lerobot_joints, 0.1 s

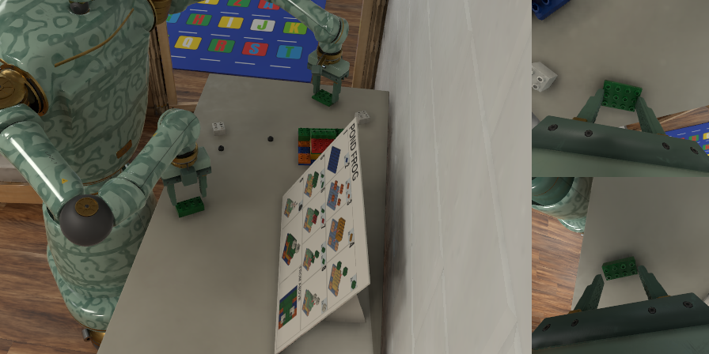R joints 90 25 -91 121 -142 112 99, 396 -57 790, 0 -1 -100, 63 78 0, 61. L joints 83 73 -81 88 112 -93 -59, 504 486 765, 0 0 -100, -98 21 0, 56. Torso joints 200. Base. Camera 999 -776 1790, -34 61 -71, 88 48 0
{"right_j1.pos": 89.9, "right_j2.pos": 24.7, "right_j3.pos": -90.6, "right_j4.pos": 120.9, "right_j5.pos": -141.6, "right_j6.pos": 111.5, "right_j7.pos": 98.6, "right_grip.pos": 56, "left_j1.pos": 82.8, "left_j2.pos": 72.9, "left_j3.pos": -80.7, "left_j4.pos": 88.2, "left_j5.pos": 111.6, "left_j6.pos": -93.0, "left_j7.pos": -58.9, "left_grip.pos": 51, "t1.pos": 200.1, "forward.pos": 0.0, "left.pos": 0.0, "turn_left.pos": 0.0}

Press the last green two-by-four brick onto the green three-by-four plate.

{"right_j1.pos": 89.9, "right_j2.pos": 24.7, "right_j3.pos": -90.6, "right_j4.pos": 120.8, "right_j5.pos": -141.5, "right_j6.pos": 111.4, "right_j7.pos": 98.5, "right_grip.pos": 56, "left_j1.pos": 86.3, "left_j2.pos": 72.4, "left_j3.pos": -80.0, "left_j4.pos": 90.5, "left_j5.pos": 114.5, "left_j6.pos": -98.8, "left_j7.pos": -50.3, "left_grip.pos": 42, "t1.pos": 200.2, "forward.pos": 0.0, "left.pos": 0.1, "turn_left.pos": 0.0}
